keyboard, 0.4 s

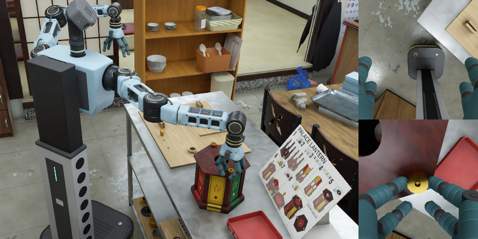R 232 916 1149, 0 100 0, 84 0 -54, 22, tips 19 -20 131, 19 19 131, -19 17 130, -19 -16 130. L -303 772 1970, 0 100 0, 87 0 -49, 112, tips 19 66 131, 19 -66 131, -19 -66 131, -19 66 131. Base. Camera 1126, 2 52 86, 100 -5 0

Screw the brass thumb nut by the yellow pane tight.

R> a6 f1 w5 e22 x17 thumb 0 8 -3 index 0 -12 -4 middle 0 -11 -4 ring 0 10 -4
